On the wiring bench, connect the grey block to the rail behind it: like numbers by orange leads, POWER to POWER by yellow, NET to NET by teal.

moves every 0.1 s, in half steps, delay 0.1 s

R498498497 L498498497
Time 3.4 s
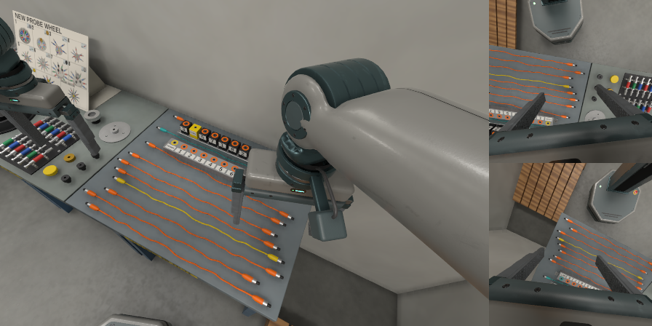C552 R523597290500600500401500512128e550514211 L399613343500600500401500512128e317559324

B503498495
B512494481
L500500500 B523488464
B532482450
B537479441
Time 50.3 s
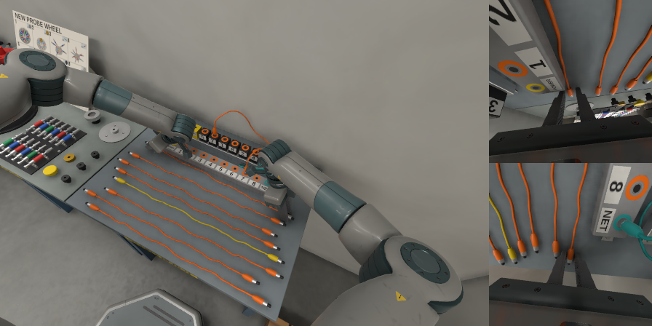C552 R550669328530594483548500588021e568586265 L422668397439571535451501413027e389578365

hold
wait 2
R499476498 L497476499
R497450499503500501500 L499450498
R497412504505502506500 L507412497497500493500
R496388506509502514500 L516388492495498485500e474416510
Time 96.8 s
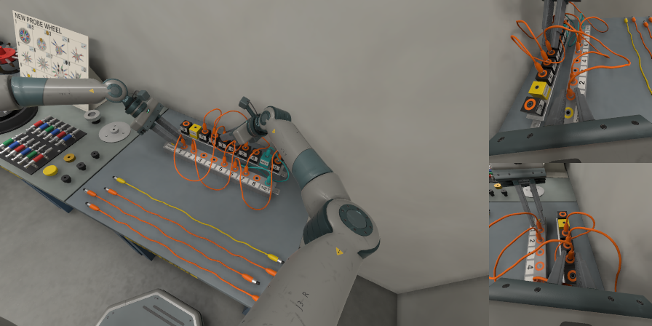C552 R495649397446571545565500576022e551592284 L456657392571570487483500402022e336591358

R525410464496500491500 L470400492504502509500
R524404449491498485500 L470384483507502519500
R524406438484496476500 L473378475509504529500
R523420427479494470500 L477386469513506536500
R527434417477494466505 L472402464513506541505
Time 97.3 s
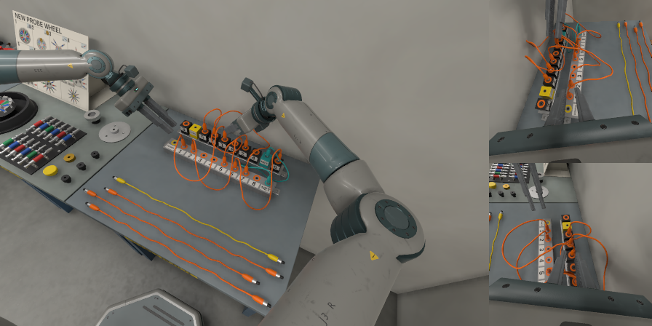C552 R500631389454579541564498577022e558579280 L450635390562578489481502402022e331578359

R533454405475494465500 L465432459513506542500e527412511
R538474394474494464500 L457458456513506542500e528422509
R544494382473494462500 L449484453514506544500
R548508373472494460500e517444474 L445500453512506545500
R553514369472494460500 L440510453513506547500
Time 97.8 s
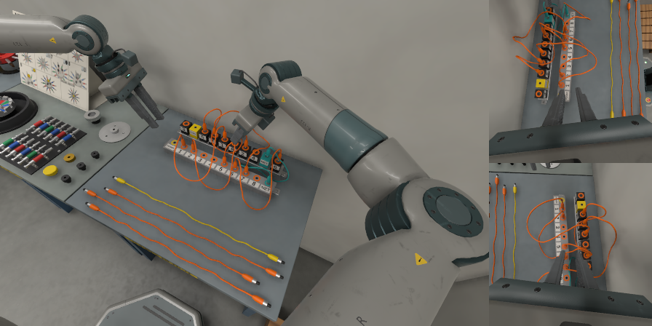C552 R507624368475594525560495580027e562562276 L441624382536593496476505403027e335560361

R553516369472494460500 L440514453513508547500
R555518368472494460500 L438516452515508546500
R552516367472494460500 L438514452515506546500
R554516366472494460500 L438514452515506546500
R552514367472494460500 L438514452513506547500
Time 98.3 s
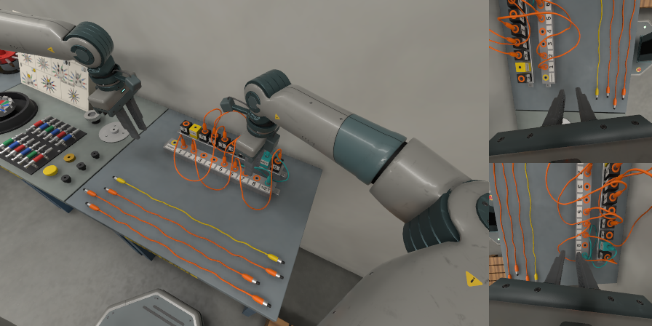C552 R518628341502600506555493583027e566553269 L429628372504600505470506405027e341552362

R553514369472494460500e503474488 L440512453513506547500
R553514369470494461500 L440512453513506547500
R549520375470494461500 L442518457515506546500
R546530383473494462500 L445528459514506544500
R540546397473494462500 L452546463513506542500
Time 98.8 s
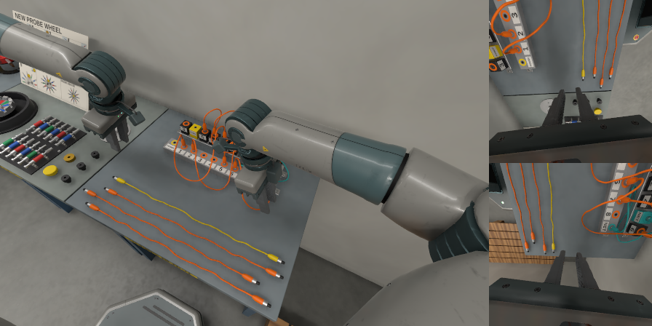C552 R529631314530595489549495587027e568548265 L416631363472595516464505407027e352548364

R534564409474494464500 L458564467513506542500e591532515
R527584425475494465500 L467582472513506541500e605548512
R522600439478496466500 L474598477512506539500
R517602452479496470500 L480600481510504535500
R513594461483496473500e457574560 L483592484510504531500
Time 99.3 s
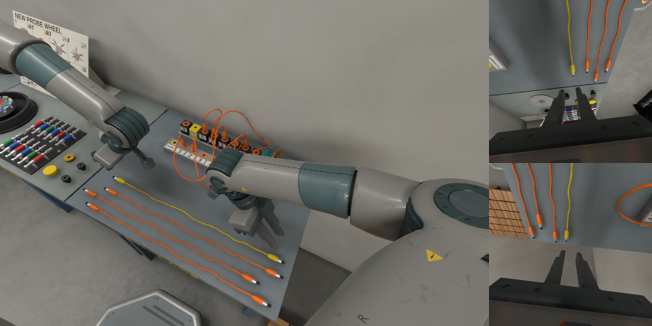C552 R535645299552582476545498589027e565555272 L409645357449582525459502409027e371555366

R508572470488496479500 L487572486508504523500
R503550479491496486500 L490550489507502514500
R500528487494498492500 L494530492503502507500
hold
hold
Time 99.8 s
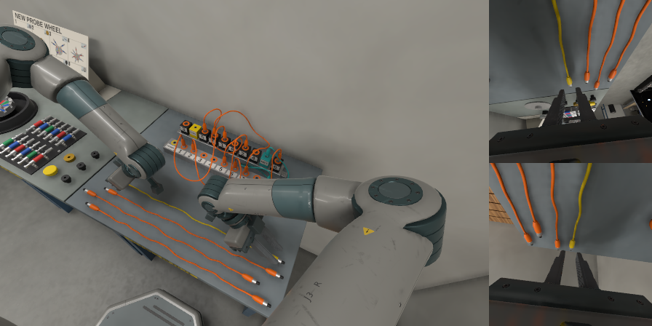C552 R537660293564571470543500590027e559567280 L406660355436571531457500410027e384567366

hold
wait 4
R498498501 L498500501
hold
hold
L499498498
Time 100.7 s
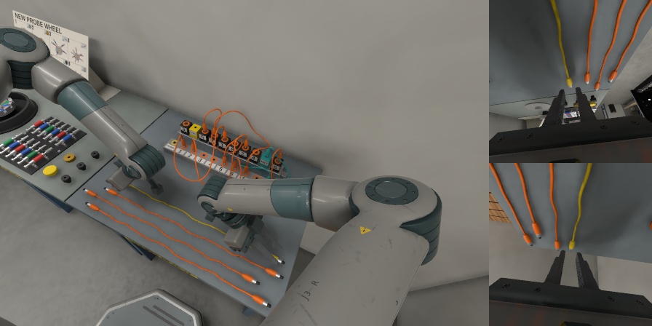C552 R537661293564571469543500590027e558568281 L406661355436571531457500410027e384568366

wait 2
R501508497 L499508498
R501520497 L497518499
R503530496 L496530497
R501534497 L497534499
R501530497 L497532499
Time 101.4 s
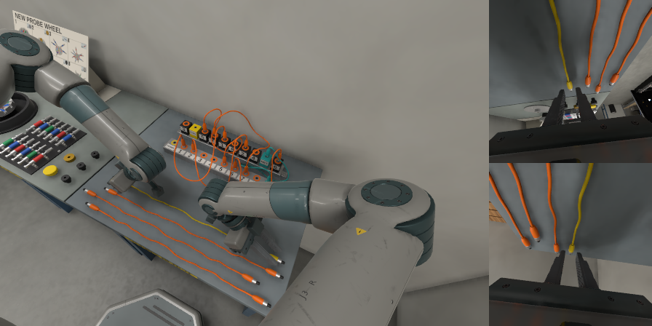C552 R538664293564571469543500590027e558570281 L406664355436571531457500410027e385570366

R501524497503498501500 L497524499
L497512499500500500500
hold
hold
R499500498500500500473 L499500498500500500473
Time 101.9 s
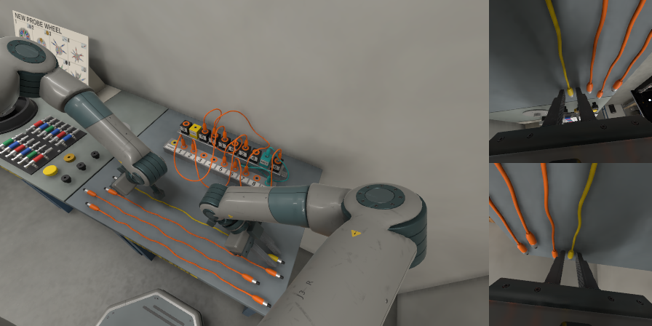C552 R538668293564571470542500591027e558573281 L406668355436571530457500410027e385573366

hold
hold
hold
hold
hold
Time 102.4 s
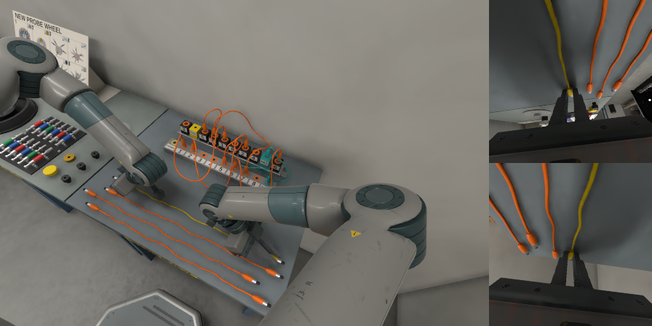C552 R538668293564571470542500591013e558573281 L406668355436571530457500410013e385574366

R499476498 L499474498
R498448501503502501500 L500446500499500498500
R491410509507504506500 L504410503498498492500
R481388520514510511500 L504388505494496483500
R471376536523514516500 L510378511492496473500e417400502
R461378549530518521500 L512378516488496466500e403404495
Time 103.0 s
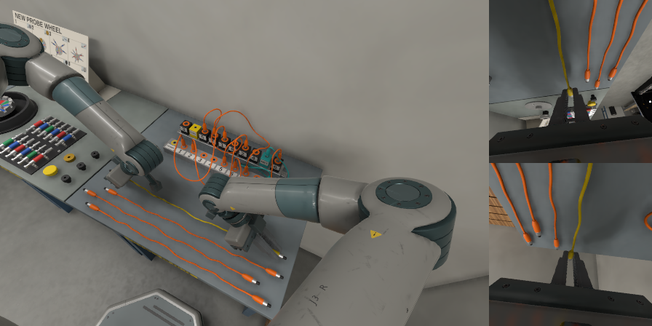C552 R537656295561574472544498590013e560564278 L407656356439574529457501410013e380564366

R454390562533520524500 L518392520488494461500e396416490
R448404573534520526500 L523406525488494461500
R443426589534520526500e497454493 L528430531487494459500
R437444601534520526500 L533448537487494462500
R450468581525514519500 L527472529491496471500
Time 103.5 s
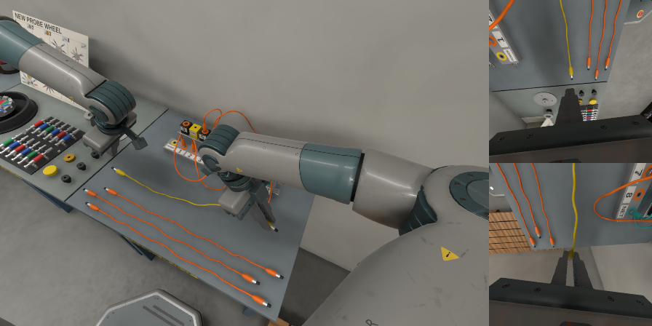C552 R528636306546587482556487582013e563549272 L410636360458588521461504408000e359548365

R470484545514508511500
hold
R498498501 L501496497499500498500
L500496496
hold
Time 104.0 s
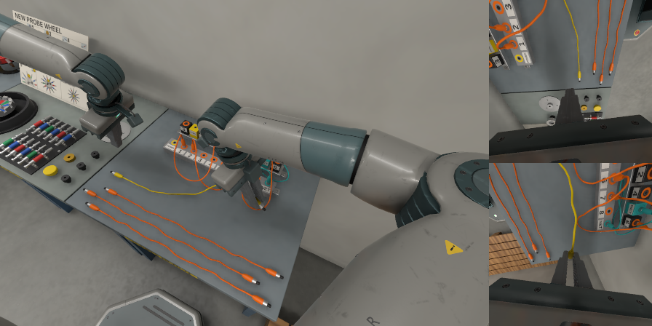C552 R521630318535593491564483575013e562547274 L414631364472595516464505407000e351547363

hold
R499498498
L499498498500500500522
hold
hold
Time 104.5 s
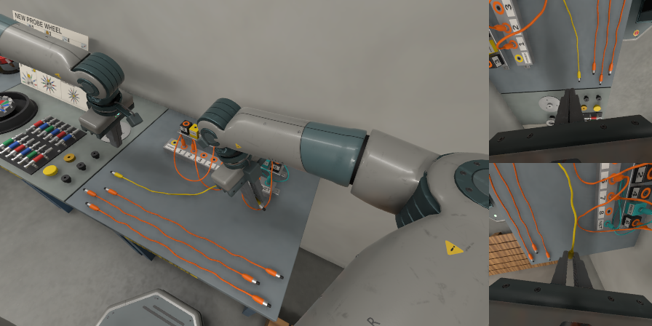C552 R521631319535593491564483575013e562547274 L414631364472595515464504407015e351547363

hold
L498498496501500502500
L494498496503500505500
L486498493504502514500
L473498489507504525500
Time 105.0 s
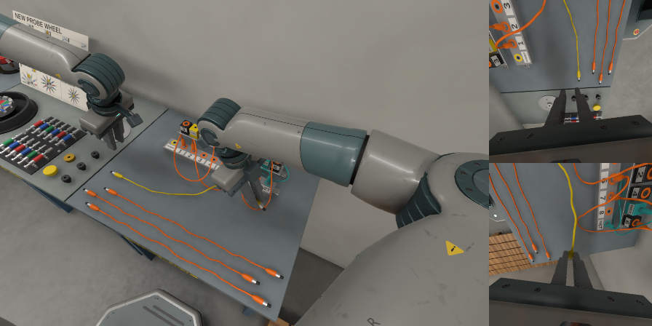C552 R521630318535593491564483575013e562547274 L414631364470594516464504407022e351547363

L462500485512504534500
L459508484514506540500e578482505
L462518485514506540500e588480503
L467538487513504536500e588500505
L473560490510502531505e581534508
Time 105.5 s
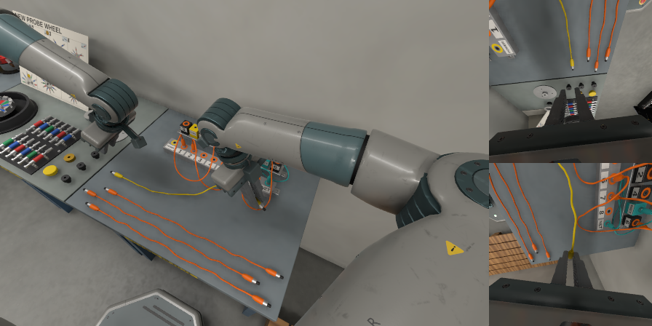C552 R521631318536593491564483575013e562547274 L406633362449582525459502409022e363544364

L480588494507502523500e571564511
L486606493506502517500
L491606495503502512500
L494594496504502509500
L496570497503502505500
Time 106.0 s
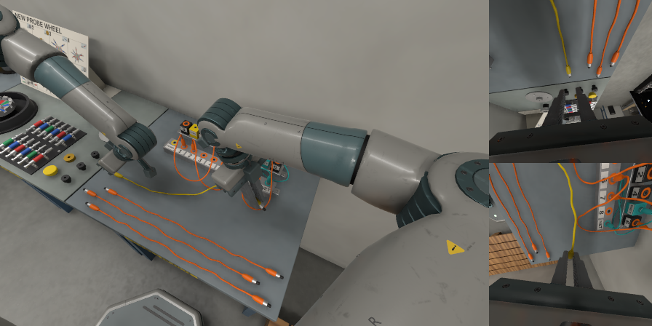C552 R521631319535593491564483575013e562547274 L403652361437572529458500409027e378556366

L496546497
L498524496
hold
hold
hold
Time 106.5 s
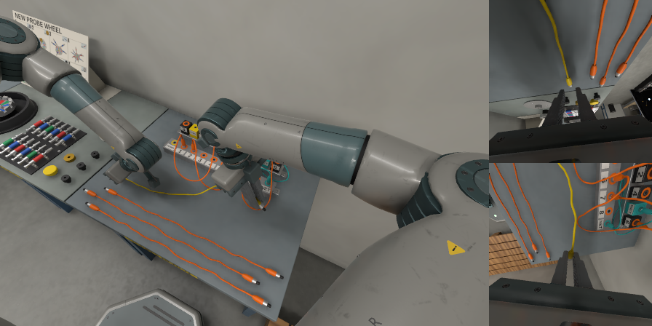C552 R521630318535593491564483575013e562547274 L402661360436571530458500409027e382564366

L499500498
L499508498
L499518498
L497528499
L497534499
L497530499
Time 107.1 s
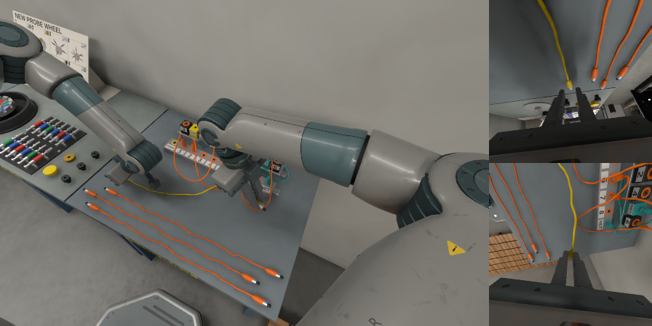C552 R521630318535593491564483575013e562547274 L402663360436571530458500409027e382566366

L499524498
hold
hold
L499500498500498500500
L499500498500498500473
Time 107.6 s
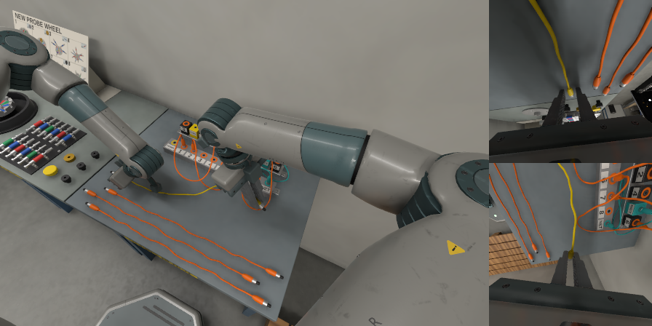C552 R521630318535593491564483575013e562547274 L402668361436571530458500409027e383569366

hold
hold
hold
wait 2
L499476498
L499448498
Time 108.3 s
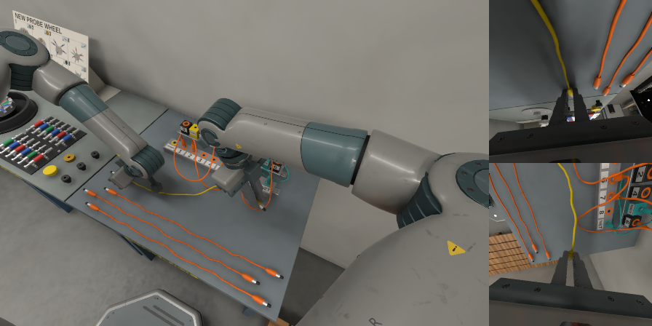C552 R521630318535593491564483575013e562547274 L402668361436571530458500409013e383569366

L504410503498500492500e468428502
L507386506494498483500e440406500
R497498499 L511374510491496471500e413398494
R495496504503500501500 L516374515487494464500e393402489
R486496518506504504500 L523386520488494459500
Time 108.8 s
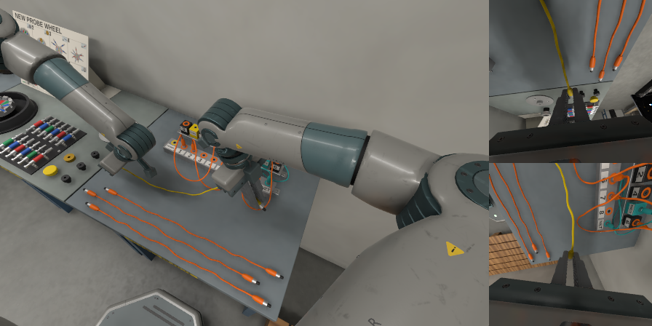C552 R521631318535593491564483575013e562547274 L404651362442577527459501409013e374555366

R477496535511506508500 L529404524487494458500
R463496562517510512500 L537430531487494458500
R450492586524512518500 L542452538486494456500
R438490607530516521500 L548472541486494456500
R428488620533518524500 L552484544488494455500
